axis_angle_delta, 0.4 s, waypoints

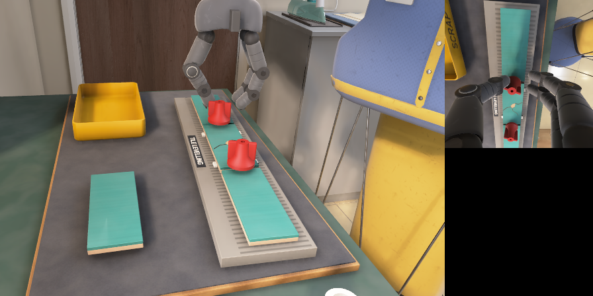R 532 -140 81, -1 0 -100, -88 47 1, 34, tips 0 -29 176, 15 28 178, -15 28 178. Camera 967 361 318, -58 -67 -46, -77 63 5

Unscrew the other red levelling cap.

position: 0.3 0.4 1.9; rotation: -0.21 -0.88 0.43 0.1; gripper: 4.8; thumb: 0.0 -0.8 0.0; index: 0.0 0.5 0.1; middle: 0.0 0.5 0.1
